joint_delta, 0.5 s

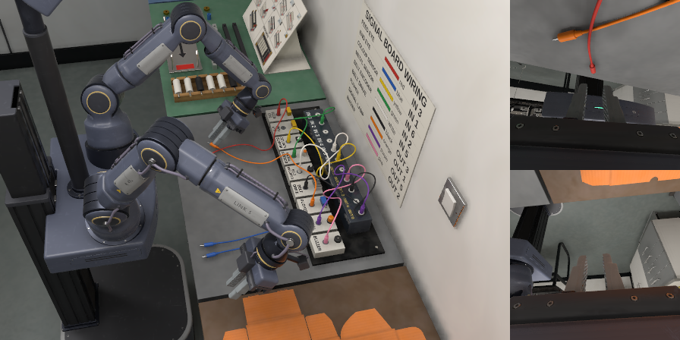R joints 6 28 -36 75 -20 97 -35, 328 -496 250, -57 0 -82, 1 -100 0, 22. L joints -10 54 -18 86 8 84 16, 385 155 84, -68 -21 -71, 31 -95 0, 22. Torso joints 522. Base. Camera 213 -1123 1328, 16 66 -73, 98 -21 3

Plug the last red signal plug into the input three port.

L509486500597529405508500 B500500500
